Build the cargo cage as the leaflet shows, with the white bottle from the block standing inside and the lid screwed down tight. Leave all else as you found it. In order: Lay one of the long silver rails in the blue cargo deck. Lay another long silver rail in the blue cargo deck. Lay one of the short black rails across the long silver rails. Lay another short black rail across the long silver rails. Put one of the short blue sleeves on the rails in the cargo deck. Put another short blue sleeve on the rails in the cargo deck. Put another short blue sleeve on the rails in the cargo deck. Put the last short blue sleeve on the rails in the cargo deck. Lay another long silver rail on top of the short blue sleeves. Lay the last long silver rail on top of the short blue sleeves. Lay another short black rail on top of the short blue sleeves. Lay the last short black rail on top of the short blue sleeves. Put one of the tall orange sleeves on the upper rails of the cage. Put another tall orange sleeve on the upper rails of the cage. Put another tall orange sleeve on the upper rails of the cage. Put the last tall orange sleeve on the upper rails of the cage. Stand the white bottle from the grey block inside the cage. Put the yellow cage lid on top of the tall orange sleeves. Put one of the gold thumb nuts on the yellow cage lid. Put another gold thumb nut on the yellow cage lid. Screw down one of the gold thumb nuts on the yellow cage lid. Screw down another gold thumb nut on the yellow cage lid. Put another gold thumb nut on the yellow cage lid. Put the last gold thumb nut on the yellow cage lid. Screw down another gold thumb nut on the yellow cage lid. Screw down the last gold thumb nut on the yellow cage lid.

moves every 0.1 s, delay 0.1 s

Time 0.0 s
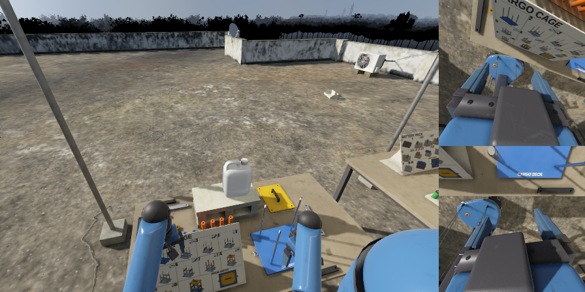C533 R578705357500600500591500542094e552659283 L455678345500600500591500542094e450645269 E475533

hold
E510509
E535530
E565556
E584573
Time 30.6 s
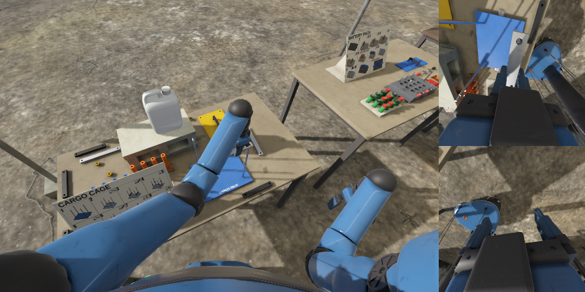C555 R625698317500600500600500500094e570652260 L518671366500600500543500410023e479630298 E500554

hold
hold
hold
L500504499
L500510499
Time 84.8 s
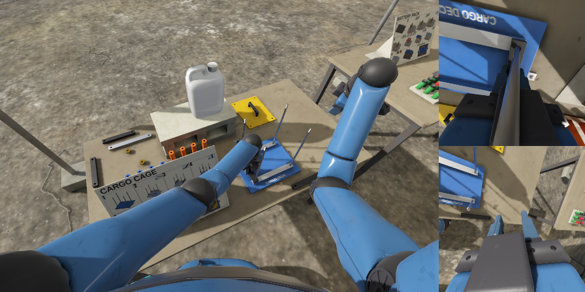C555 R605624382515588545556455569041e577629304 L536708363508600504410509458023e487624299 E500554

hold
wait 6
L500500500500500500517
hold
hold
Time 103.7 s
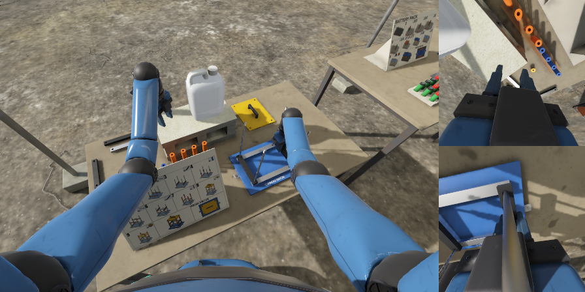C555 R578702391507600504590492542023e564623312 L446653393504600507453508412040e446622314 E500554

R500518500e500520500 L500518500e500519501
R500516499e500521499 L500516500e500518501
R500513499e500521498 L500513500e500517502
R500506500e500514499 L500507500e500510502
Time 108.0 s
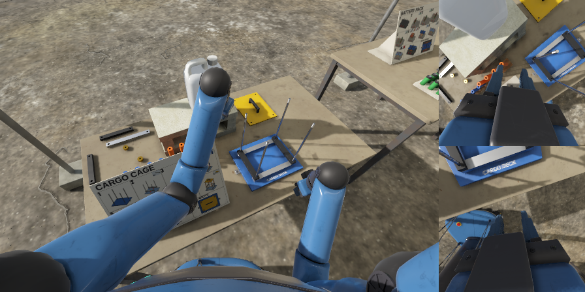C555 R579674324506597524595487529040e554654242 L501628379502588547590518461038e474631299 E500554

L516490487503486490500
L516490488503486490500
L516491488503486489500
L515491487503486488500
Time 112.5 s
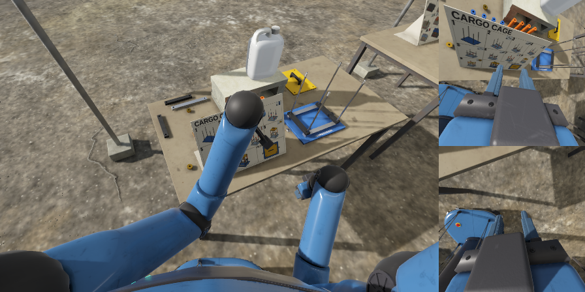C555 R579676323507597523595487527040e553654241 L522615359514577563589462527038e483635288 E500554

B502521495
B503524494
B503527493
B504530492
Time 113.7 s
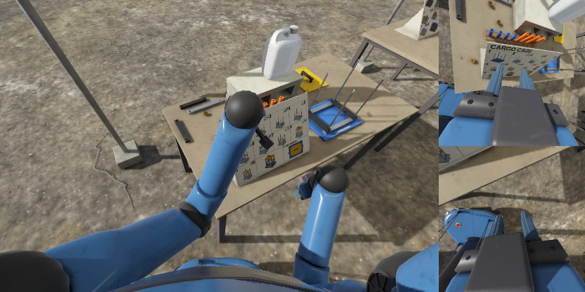C555 R579676323507597523595487527040e553654240 L522615359514577563589462527038e483635288 E500554

B507555487
B507558486
B507560485
R499499500 B507562484
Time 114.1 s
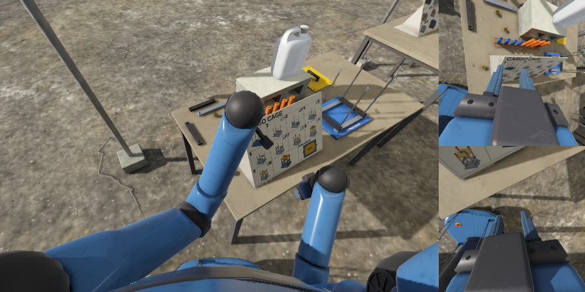C555 R579676323507597523595487527040e553654241 L522615359514577563589462527038e483635288 E500554

B507563484
B507565484
B508566484
B508568483
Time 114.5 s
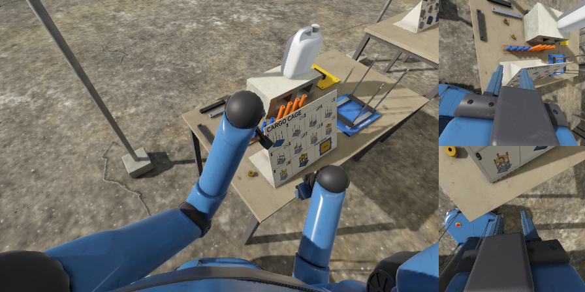C555 R579676323507597523595486527040e554654241 L522615359514577563589462527038e484635288 E500554

B508570483
B508571483
B508572483
B508573482
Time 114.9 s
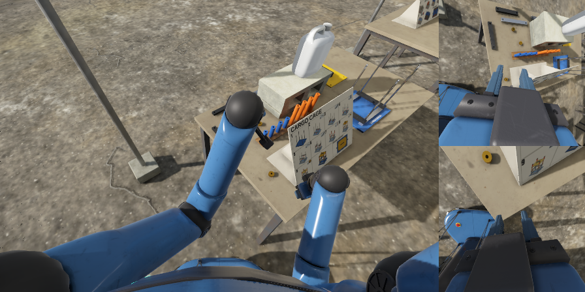C555 R579676323507597523595487527040e554654241 L522615359514577563589462527038e484635288 E500554

B509574482
B509573482
B509574482
B509575481
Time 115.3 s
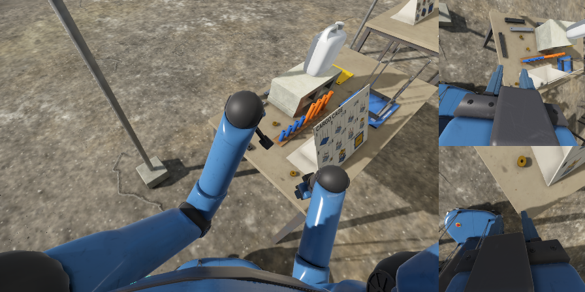C555 R579676323507597523595486527040e554654241 L522615359514577563589462527038e484635288 E500554

B509576481
B509575482
B509574482
B509574482
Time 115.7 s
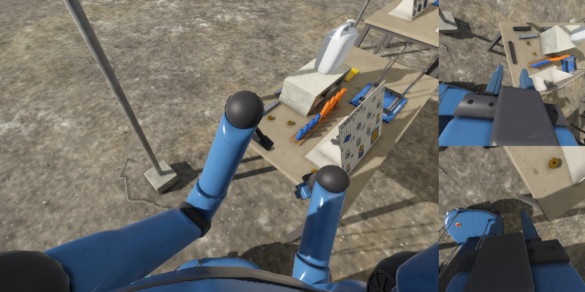C555 R579676323507597523595486527040e554654241 L522615359514577563589462527038e484635288 E500554

B508574482
B509574482
B509573482
B508572482
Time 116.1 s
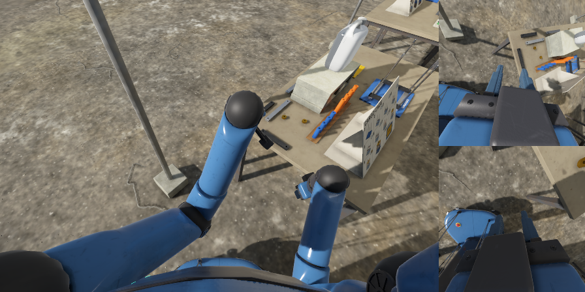C555 R579676323507597523595487527040e554654241 L522615359514577563589462527038e484635288 E500554

B508570483
B508569483
B508568483
B508567483
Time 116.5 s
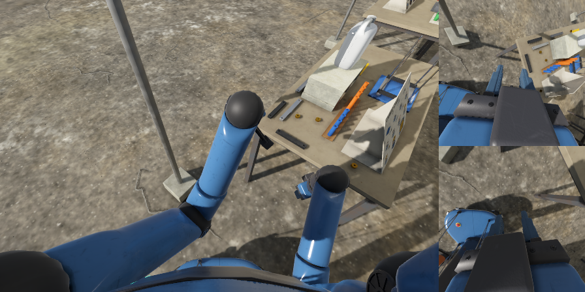C555 R580676323507597523595486527040e554654241 L522615359514577563588462527038e484635288 E500554

B508565484
B507563485
B507562485
B507560485
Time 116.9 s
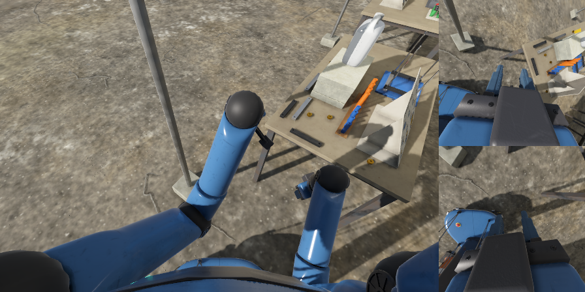C555 R580676323507597523595486527040e554654240 L522615359514577563588462527038e484635288 E500554

B506557486
B506554487
B506552487
B506550488
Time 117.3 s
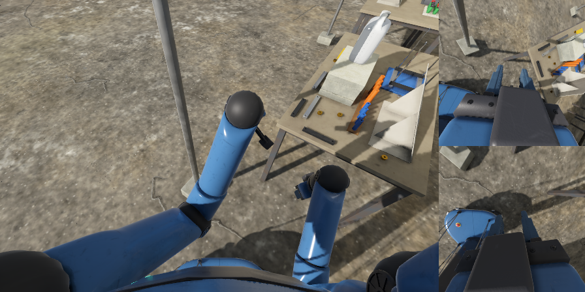C555 R580676323507597523595486527040e554654241 L522615359514577563588462527038e484635288 E500554

B505548488
B505545489
B505543490
B504539490
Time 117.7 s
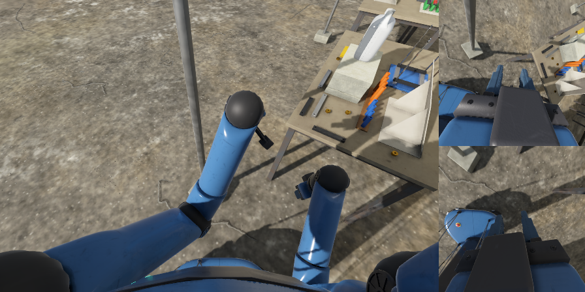C555 R580676323507597523595486527040e554654240 L522615359514577563588462527038e484635288 E500554

B504536491
B504533492
B503531493
B503527493
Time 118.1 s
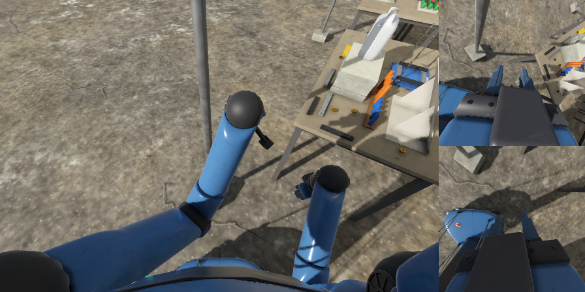C555 R580676323507597523595486527040e554654241 L522615359514577563588462527038e484635288 E500554

B503524494
B502521495
B501518496
B501514496
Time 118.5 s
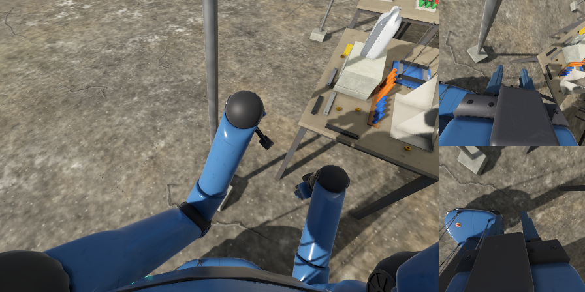C555 R580676323507597523595486527040e554654240 L522615359514577563588462527038e484635287 E500554

B501510497
B501507498
B501504499
hold
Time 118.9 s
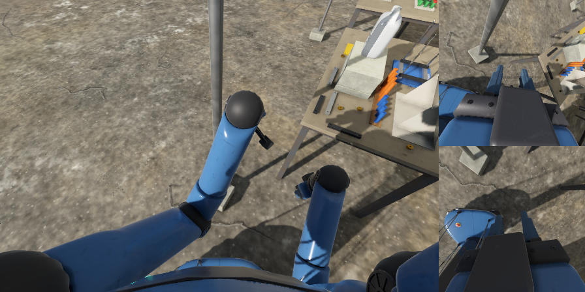C555 R580676323507597523595486527040e554654241 L522615359514577563588462527038e484635288 E500554

hold
hold
hold
hold
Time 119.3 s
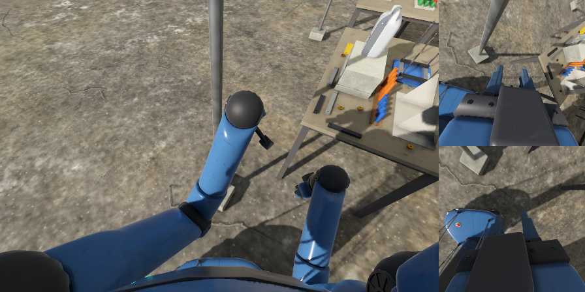C555 R579676323507597523595487527040e554654241 L522615359514577563589462527038e484635288 E500554

hold
B500501499
B500504497
B500508494
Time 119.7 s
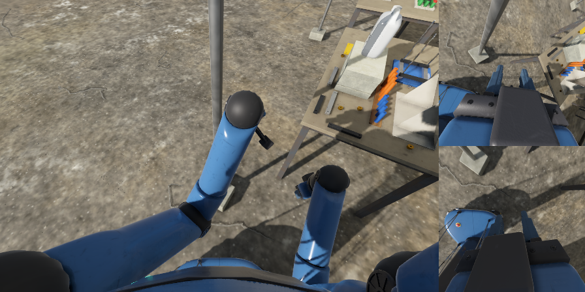C555 R579676323507597523595486527040e554654240 L522615359514577563589462527038e484635288 E500554

B500511492
B500513489
B500516487
B500520484
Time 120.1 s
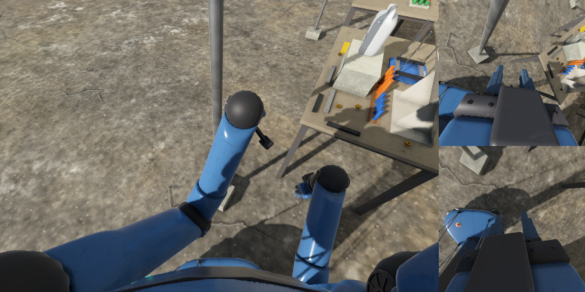C555 R579676323507597523595487527040e554654241 L522615359514577563589462527038e484635288 E500554

B501523482
B501526480
B500529477
B500531475
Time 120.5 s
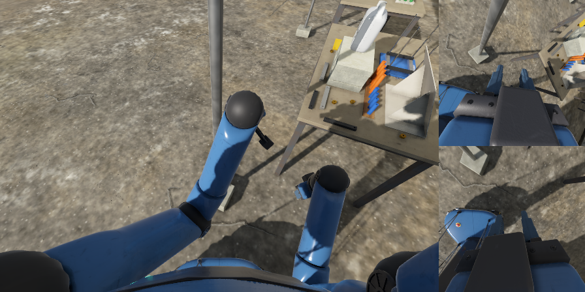C555 R579676323507597523595487527040e553654241 L522615359514577563589462527038e483635288 E500554

B501534473
B501537471
B501540468
B502542466
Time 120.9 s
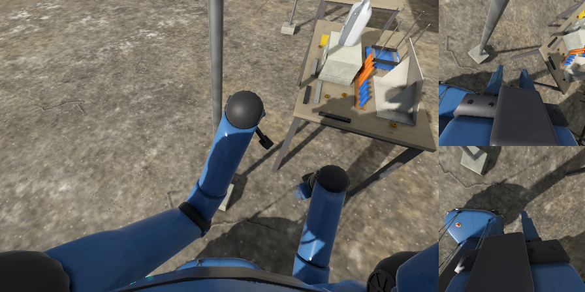C555 R579676323507597523595487527040e553654241 L522615359514577563589462527038e483635288 E500554

B502545464
B501547463
B501549461
B502552459
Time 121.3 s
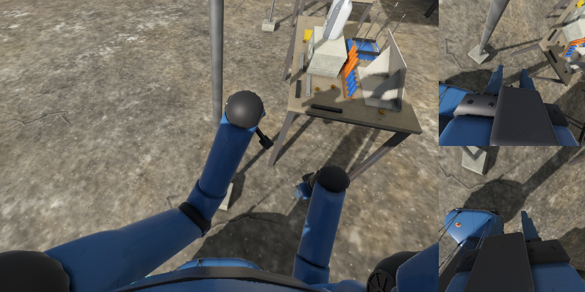C555 R579676323507597523595487527040e554654240 L522615359514577563589462527038e484635288 E500554

B502554457
B502556455
B503558453
B503560452
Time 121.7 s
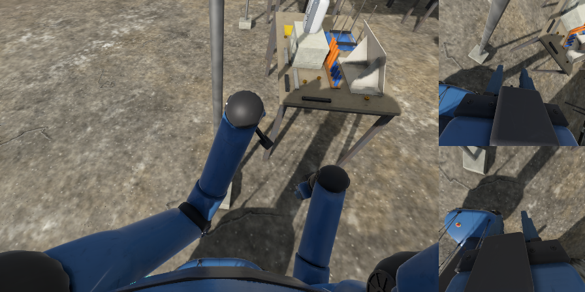C555 R579676323507597523595487527040e554654241 L522615359514577563589462527038e484635288 E500554

B503562451
B503563450
B503564449
B503565448
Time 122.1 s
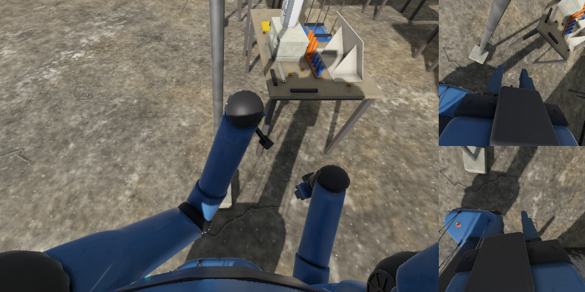C555 R579676323507597523595487527040e554654241 L522615359514577563589462527038e484635288 E500554

B503567446
B503569445
B503570445
B503570445
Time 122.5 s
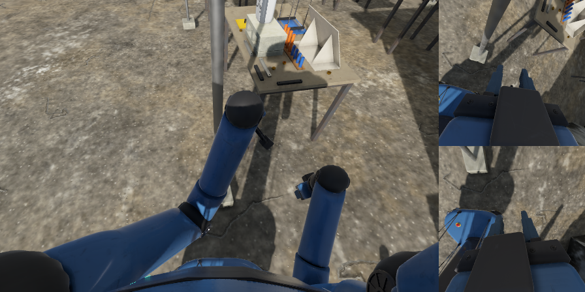C555 R579676323507597523595487527040e553654241 L522615359514577563589462527038e483635288 E500554

B504570444
B504571443
B504571443
B504572442
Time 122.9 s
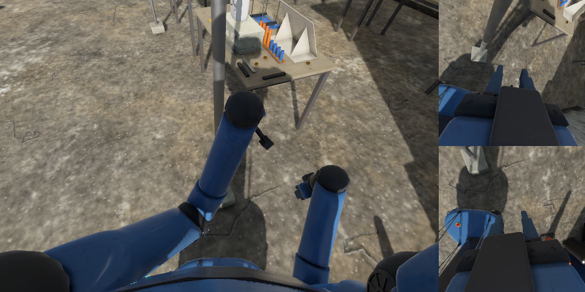C555 R579676323507597523595486527040e554654241 L522614359514577563589462527038e484635288 E500554

B504572442
B503572443
B503572443
B504572443
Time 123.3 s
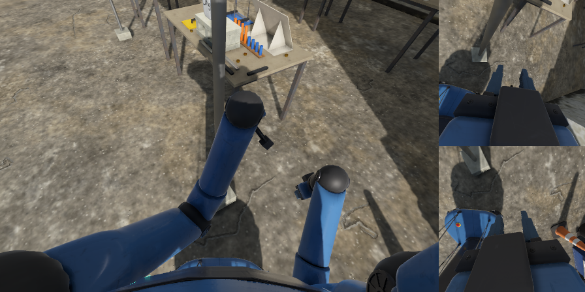C555 R579676323507597523595486527040e554654241 L522615359514577563589462527038e484635288 E500554

B504572443
B503571443
B503570443
B504569445
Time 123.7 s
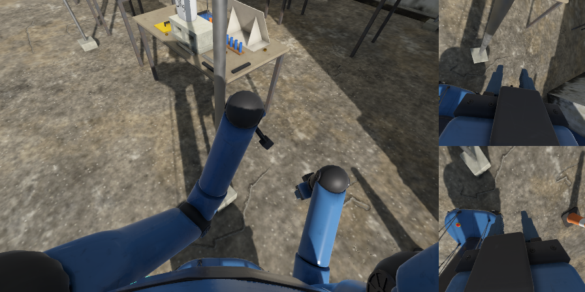C555 R579676323507597523595487527040e554654241 L522615359514577563589462527038e484635288 E500554

B504569446
B503568446
B503566447
B503565448
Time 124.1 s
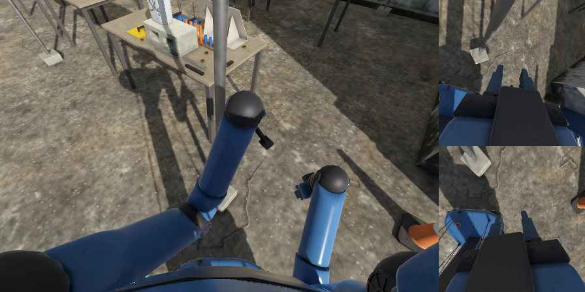C555 R579676323507597523595486527040e554654241 L522615359514577563589462527038e484635288 E500554

B503564449
B502562450
B502561452
B503559453
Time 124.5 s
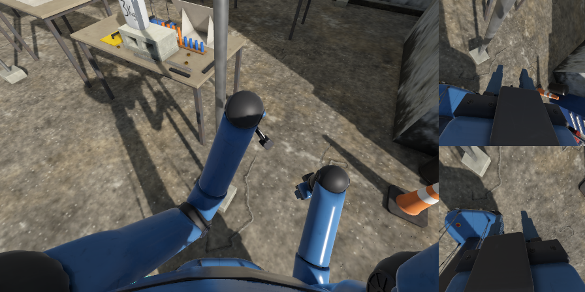C555 R579676323507597523595486527040e554654241 L522615359514577563589462527038e484635288 E500554

B503557455
B502555456
B502553458
B502550460
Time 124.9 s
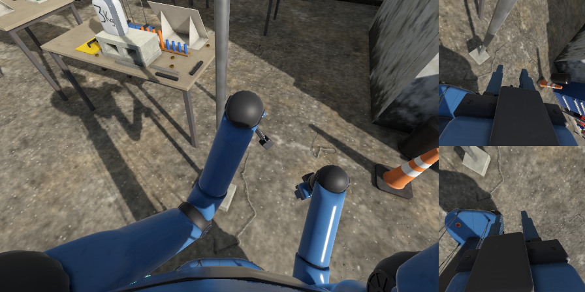C555 R580676323507597523595486527040e554654240 L522615359514577563588462527038e484635288 E500554

B501548462
B501546463
B501544465
B501541467
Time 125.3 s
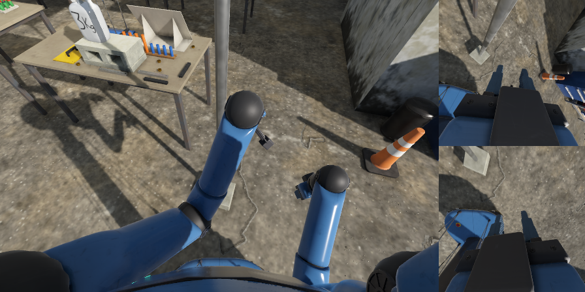C555 R579676323507597523595486527040e554654241 L522615359514577563589462527038e484635288 E500554

B501538470
B501535472
B501533474
B501530476
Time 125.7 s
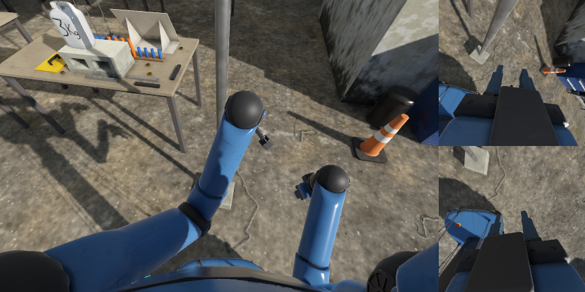C555 R580676323507597523595486527040e554654241 L522615359514577563588462527038e484635288 E500554

B501527478
B500524481
B500521483
B500518485
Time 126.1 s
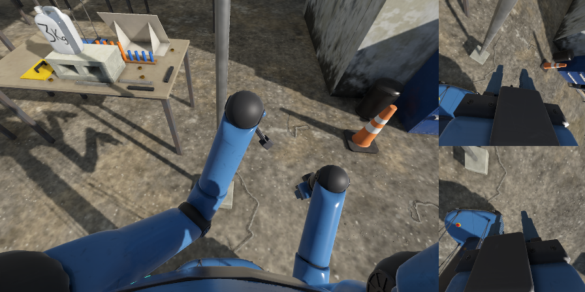C555 R580676323507597523595486527040e554654240 L522615359514577563588462527038e484635288 E500554

B500515488
B500512491
B500509493
B500506496
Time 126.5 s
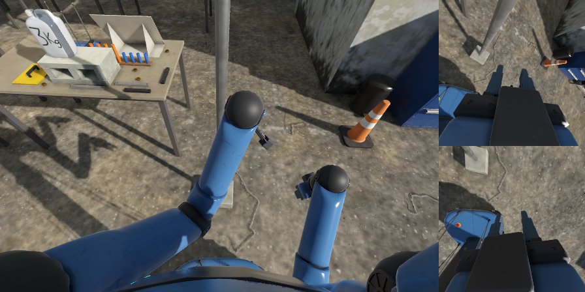C555 R580676323507597523595486527040e554654241 L522615359514577563588462527038e484635288 E500554

B500502498
hold
hold
hold
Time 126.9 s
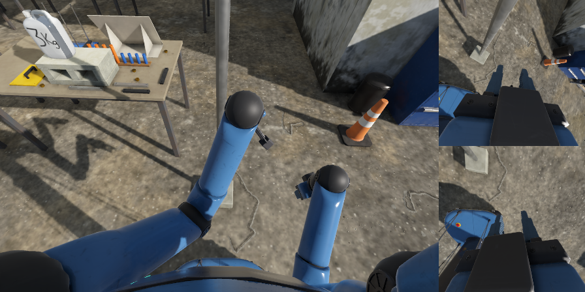C555 R580676323507597523595486527040e554654241 L522615359514577563588462527038e484635288 E500554

hold
hold
hold
B500503498
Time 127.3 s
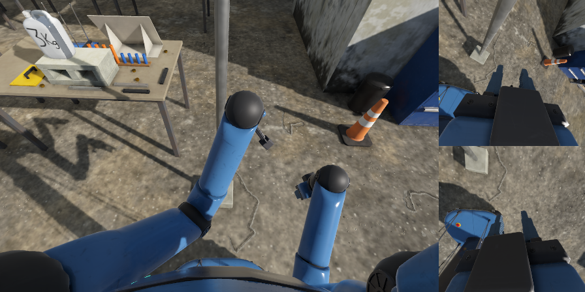C555 R579676323507597523595486527040e554654241 L522615359514577563589462527038e484635288 E500554

B500507495
B500512492
B501516490
B501521488
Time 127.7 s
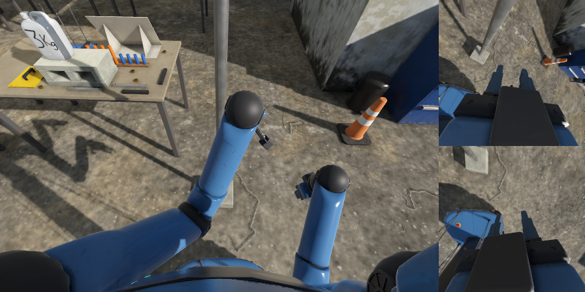C555 R579676323507597523595487527040e553654241 L521615359514577563589462527038e483635288 E500554

B501525485
B501529482
B502532480
B502536478
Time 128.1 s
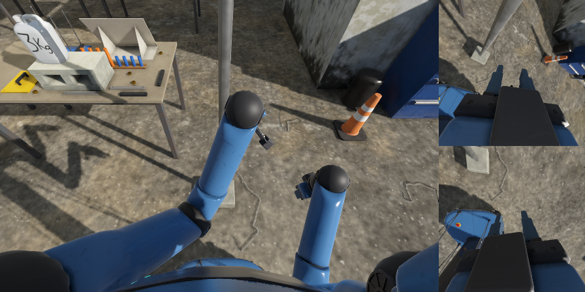C555 R579676323507597523595487527040e554654241 L522615359514577563589462527038e484635288 E500554

B502540475
B502543473
B503547471
B503550469
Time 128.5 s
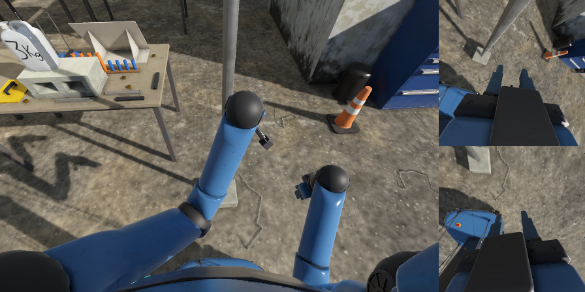C555 R579676323507597523595487527040e554654241 L522615359514577563589462527038e484635288 E500554

B503553466
B503556465
B504558463
B504561462
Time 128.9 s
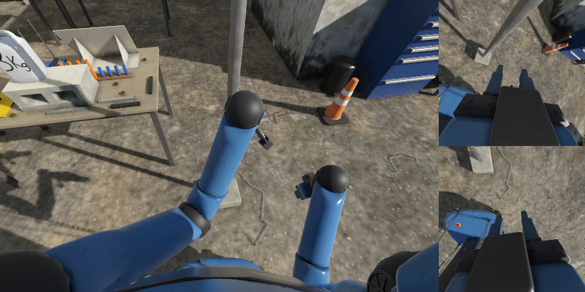C555 R579676323507597523595487527040e554654241 L522615359514577563589462527038e484635288 E500554

B504563461
B505566459
B505567458
B505569457
